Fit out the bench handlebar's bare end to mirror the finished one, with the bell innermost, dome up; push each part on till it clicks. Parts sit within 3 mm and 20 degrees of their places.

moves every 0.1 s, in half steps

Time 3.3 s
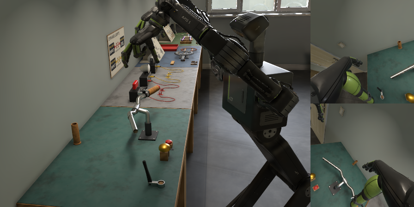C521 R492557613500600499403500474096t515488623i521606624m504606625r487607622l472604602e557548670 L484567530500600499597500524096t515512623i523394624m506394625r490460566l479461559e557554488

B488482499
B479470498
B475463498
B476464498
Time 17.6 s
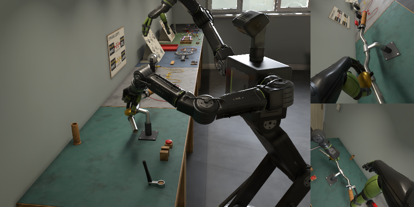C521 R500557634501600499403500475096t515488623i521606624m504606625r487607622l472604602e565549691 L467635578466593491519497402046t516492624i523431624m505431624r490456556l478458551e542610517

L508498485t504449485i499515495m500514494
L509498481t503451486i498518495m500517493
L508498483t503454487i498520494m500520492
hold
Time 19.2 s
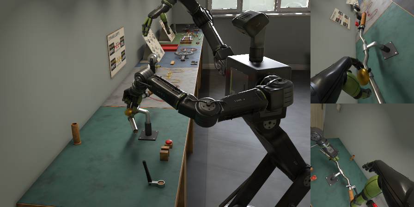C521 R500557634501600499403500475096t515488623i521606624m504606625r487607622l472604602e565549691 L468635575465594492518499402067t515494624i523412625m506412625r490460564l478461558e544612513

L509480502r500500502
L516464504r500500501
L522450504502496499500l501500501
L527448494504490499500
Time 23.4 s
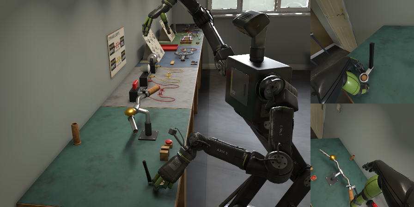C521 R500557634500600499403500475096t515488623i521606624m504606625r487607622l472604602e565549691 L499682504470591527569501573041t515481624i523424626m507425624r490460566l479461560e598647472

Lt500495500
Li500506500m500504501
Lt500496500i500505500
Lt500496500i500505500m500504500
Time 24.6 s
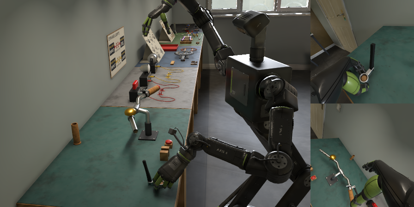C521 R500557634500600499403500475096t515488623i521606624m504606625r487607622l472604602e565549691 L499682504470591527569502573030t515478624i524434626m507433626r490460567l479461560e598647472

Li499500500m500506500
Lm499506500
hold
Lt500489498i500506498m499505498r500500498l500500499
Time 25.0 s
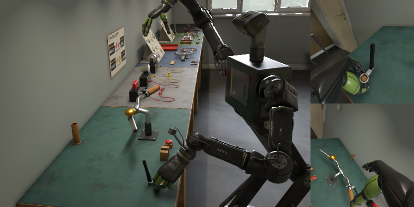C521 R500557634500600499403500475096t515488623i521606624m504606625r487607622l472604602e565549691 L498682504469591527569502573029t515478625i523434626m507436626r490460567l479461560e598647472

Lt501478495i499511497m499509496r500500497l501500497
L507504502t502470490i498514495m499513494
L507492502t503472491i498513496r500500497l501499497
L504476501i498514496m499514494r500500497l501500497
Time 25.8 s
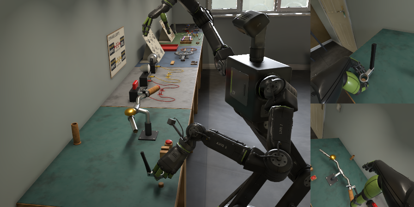C521 R500557634500600499403500475096t515488623i521606624m504606625r487607622l472604602e565549691 L498671506470587538567491574024t515475624i524436625m506436625r490460559l479460554e596644471

L490456522546490501500t502476493i498512496m500512495r500499497l500499498e496494499
L489458526552488502500t503473491i498514495m499513494
L491458526554488501500t503472491m499514494l500499499
L491460527554488501500r499499499l500499499
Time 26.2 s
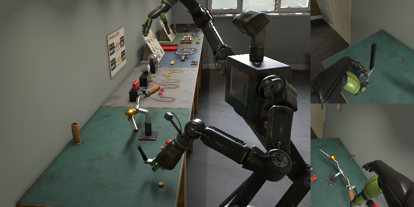C521 R500557634501600499403500475096t515488623i521606624m504606625r487607622l472604602e565548691 L495661513465567565560463571023t515475624i524437625m507437625r490459557l479459552e595644471

L490460530554488501500
L490462530554488501500
L489462528552486502500t503472490r500498499
L490462530552486502500
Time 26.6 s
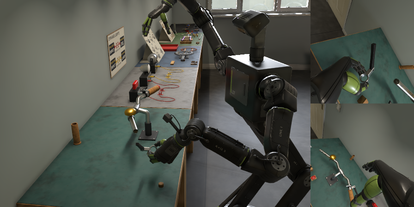C521 R500557634500600499403500475096t515488623i521606624m504606625r487607622l472604602e565548691 L492652520457537582554437556023t515475624i524436625m507436625r490458556l478459551e595648474

L490462532554488501500
L489464532554488501500
L485466534548488501500e492524523
L480472533540490501500
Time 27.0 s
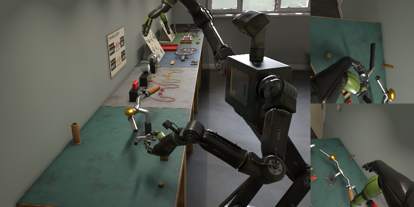C521 R500557634500600499403500475096t515488623i521606624m504606625r487607622l472604602e565549691 L489644527449505586550420534023t515474624i524436625m507436625r490457556l478459551e594654479

L474482526525494501500
L471494521511498501500
L477498513
L489498505
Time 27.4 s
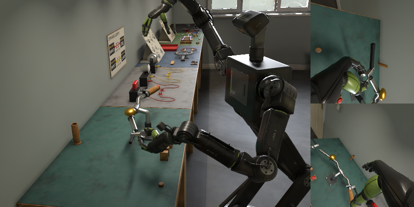C521 R500557634500600499403500475096t515488623i521606624m504606625r487607622l472604602e565549691 L483642531448497585550418528023t515474624i524436625m507436625r490457556l478459551e589656484

L497498503
hold
Li497515495
hold
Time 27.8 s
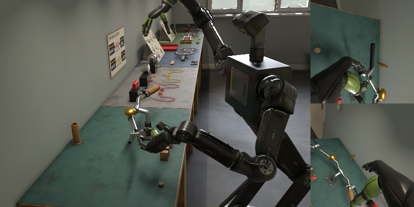C521 R500557634500600499403500475096t515488623i521606624m504606625r487607622l472604602e565549691 L483642531448498585550418528023t515474624i524436625m507436625r490457556l478459551e588656484

L500498500
L482498511499500498500
L465498525499498496500
L468496532
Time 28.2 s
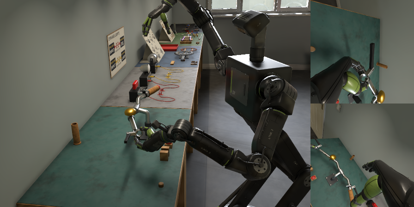C521 R500557634500600499403500475096t515488623i521606624m504606625r487607622l472604602e565549691 L477642534447499585548417529023t515474624i523436625m507436625r490457556l478459551e584655486

L479496529498498499500
L491496519
L499498513
L502500506
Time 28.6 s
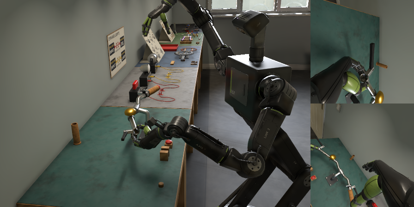C521 R500557634500600499403500475096t515488623i521606624m504606625r487607622l472604602e565549691 L475642538447500585548417530023t515474624i523436625m507436625r490457556l478459551e580655489

L501502502
L502504501
L502506501
L502504501
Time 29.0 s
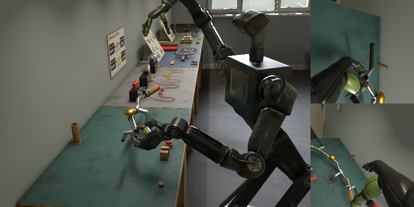C521 R500557634500600499403500475096t515488623i521606624m504606625r487607622l472604602e565549691 L475644539447500585548417530023t516474624i523436625m507436625r490457556l478459551e580656490

L502504501
L502504501507500502500
L501504504513500502500
L501504504520500503500t501473491m499512495
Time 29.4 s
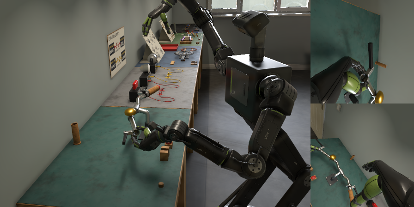C521 R500557634500600499403500475096t515488623i521606624m504606625r487607622l472604602e565549691 L475644539447493584549416524023t516475624i523436625m506437625r490457556l478459551e581657491

L500504506520500505500
L499502511520500505500
L500500515516500504500
L501500510509500502500
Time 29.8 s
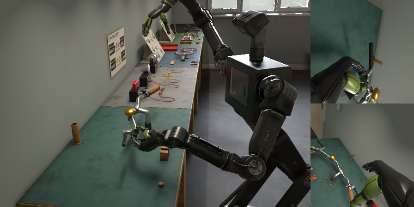C521 R500557634501600499403500475096t515488623i521606624m504606625r487607622l472604602e565549691 L475645542447481583551415513023t516475624i523436625m506437625r490457556l478459551e583661494

Lt500473491
hold
hold
L495498539
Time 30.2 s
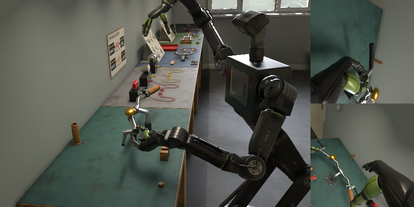C521 R500557634500600499403500475096t515488623i521606624m504606625r487607622l472604602e565549691 L474645542447481583551415513023t515475624i523436625m506437625r490457556l478459551e583661494

L487498579
L483498592
L486500581
L493500554
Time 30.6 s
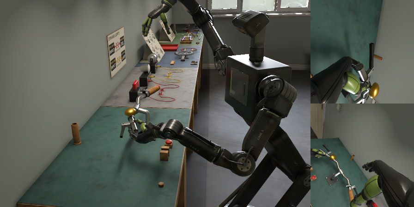C521 R500557634500600499403500475096t515488623i521606624m504606625r487607622l472604602e565549691 L471644560447480583551415512023t515475624i523436625m506437625r490457556l478459551e577663504

L498498528
L501500510
hold
hold
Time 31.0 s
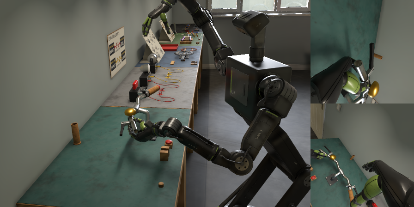C521 R500557634500600499403500475096t515488623i521606624m504606625r487607622l472604602e565549691 L470644562447480583551415513023t515475624i523436625m506437625r490457556l478459551e576663506

hold
L506496500507504502500t500479494i499512496m500509496
L508494498515506502500t500493499i500504499m500503499
L507496496526510505500t500501500i500499500m500499500
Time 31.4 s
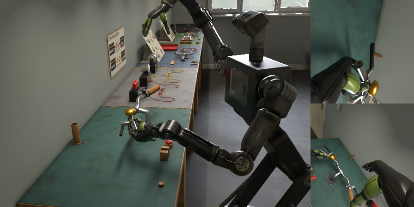C521 R499557634501600499403500475096t515488623i521606624m504606625r487607622l472604602e565549691 L471644562450474583552415505025t515475624i524435626m506435626r490457556l478459551e576664506

L507496494536514508500t500503500i499497500m500497500
L506498492540516509500t500505500i499496500m500496500
L502498493540516507500i500496499m500495499r500502504l500501502e502508514
L500496494526510505500t500501500i500497499m500496499r500501504l501502505
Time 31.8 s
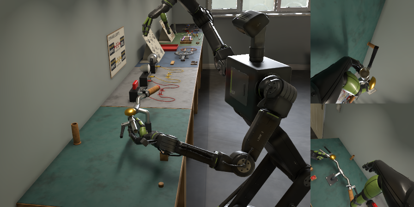C521 R500557634500600499403500475096t515488623i521606624m504606625r487607622l472604602e565549691 L471644561459452578555419479035t515479624i523429626m506430626r490458557l478459552e578667509

Lt500499500r500502507l500501504
Lt500498500
Lr500500503l500500502
Lt500494500i501498500m500499500r500500504l501501504
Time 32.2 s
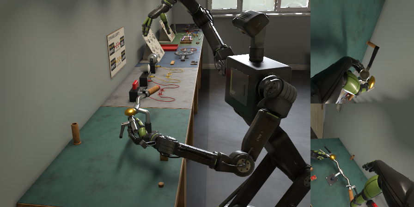C521 R500557634500600499403500475096t515488623i521606624m504606625r487607622l472604602e565549691 L471644561461449576555420474036t515478624i523427625m506427625r490459563l478460556e578667509

hold
hold
L502498499t500496500
Lt500496500i500499500
L502498499t500496500
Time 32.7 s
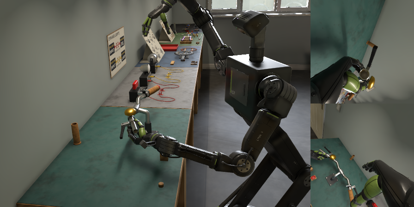C521 R500557634500600499403500475096t515488623i521606624m504606625r487607622l472604602e565549691 L471644561461449576555420475030t515471624i524425625m506426625r490459566l479461559e578667509

Lt500496500
hold
Lt500500499
Lt500495498i500503500m500503499r500500498l500500499
Lt501490497i499506500m500506499r500500497l500500497
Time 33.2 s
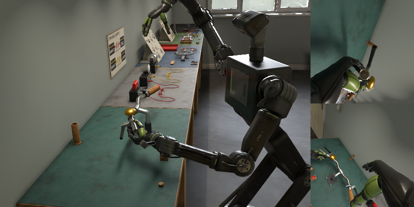C521 R500557634500600499403500475096t515488623i521606624m504606625r487607622l472604602e565549691 L471644561461449576555420475027t515468624i524425625m506427625r490459566l479461559e578667509

Lt501486496i499507499m500507498r500500497l501500497
Lr500500497
Lt501485495i500505499m500506498r500500497l501499497
L502498499t502484495i500506499m500507498r500500497
Lm500508498r500500497
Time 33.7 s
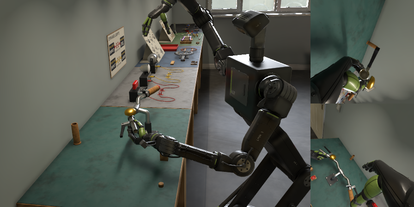C521 R500557634500600499403500475096t515488623i521606624m504606625r487607622l472604602e565549691 L471644561461449576555420475024t515467624i523428625m507428625r490459561l479460554e578667509

L501500502499500504500r500500497l500500498
L496502509497500520500m499508498l500500498e495498506
L492504521495500533500t501483494r500499497e491500519
L490504532495500524500
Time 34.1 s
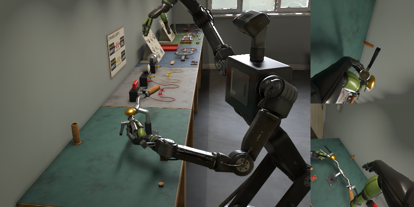C521 R500557633500600499403500475096t515488623i521606624m504606625r487607622l472604602e565548691 L470644562468446578566429477024t517468624i523430625m506430624r490459558l479460552e577666511

L491502540m500506499l500499499
L493502542501502502500
L497502538i500502500r499499499
L497502534
